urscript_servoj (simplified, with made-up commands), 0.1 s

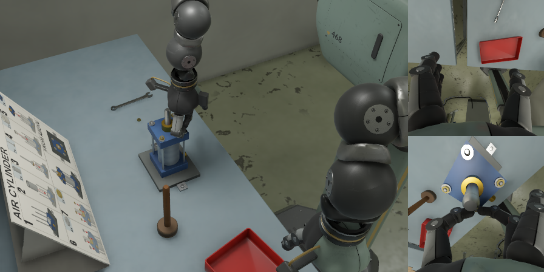R joints 113 29 -117 111 -68 13 -53, 489 -135 156, 0 0 -100, -73 -68 0, 4, tips 0 -12 129, 23 96 135, 0 10 130, -23 94 136. L joints -33 139 32 91 -77 39 -148, 537 401 340, 0 0 -100, 0 -100 0, 126, tips 0 76 145, 23 -74 147, 0 -74 147, -23 -74 147. Torso joints 816. Base. Camera 866 606 996, -35 -60 -72, -88 47 4
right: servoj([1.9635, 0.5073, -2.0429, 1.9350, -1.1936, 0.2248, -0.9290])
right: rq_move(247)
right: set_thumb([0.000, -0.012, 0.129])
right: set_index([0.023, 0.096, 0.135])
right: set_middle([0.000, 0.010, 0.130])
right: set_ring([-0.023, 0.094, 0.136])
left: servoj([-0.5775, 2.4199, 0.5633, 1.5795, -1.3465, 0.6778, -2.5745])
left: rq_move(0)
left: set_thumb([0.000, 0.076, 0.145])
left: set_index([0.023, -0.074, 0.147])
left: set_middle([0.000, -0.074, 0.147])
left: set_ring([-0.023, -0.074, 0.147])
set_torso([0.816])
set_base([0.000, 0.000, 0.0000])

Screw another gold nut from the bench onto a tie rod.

right: servoj([1.9268, 0.5213, -1.9972, 1.9287, -1.2336, 0.2054, -0.5232])
right: rq_move(254)
right: set_thumb([0.000, -0.007, 0.126])
right: set_index([0.023, 0.091, 0.138])
right: set_middle([0.000, 0.001, 0.126])
right: set_ring([-0.023, 0.088, 0.140])
left: servoj([-0.5791, 2.4197, 0.5636, 1.5796, -1.3453, 0.6769, -2.5737])
set_base([0.000, 0.000, 0.0004])
